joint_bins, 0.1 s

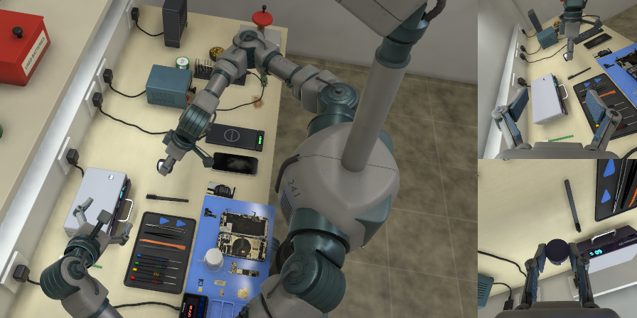R joints 83 41 -87 123 -120 80 -86, 465 -99 92, 34 13 -93, 16 97 19, 39. L joints 47 37 -18 99 -77 87 -73, 516 153 231, 4 -88 -48, -91 17 -38, 96. Torso joints 284. Camera 191 540 1165, 6 -56 -83, -97 -23 9

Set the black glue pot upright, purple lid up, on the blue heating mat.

127 127 132 127 138 129 136 78 128 128 128 128 128 128 128 255 128
